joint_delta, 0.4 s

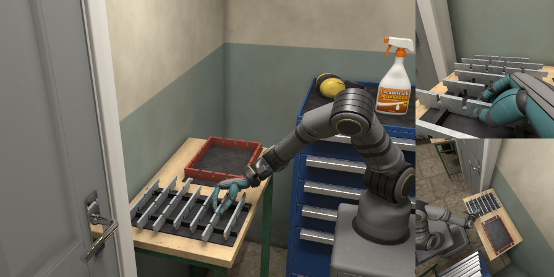R joints -56 33 -64 132 122 61 -73, 484 115 30, 11 73 -68, 99 -9 6, 0, tips 13 33 103, 19 46 105, 4 45 105. Torso joints 461. Base. Camera 173 1078 731, 30 -85 -43, -95 -32 -2

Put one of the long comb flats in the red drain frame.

R490486489500486490510500t506536477i496479489m499482487 B500500500
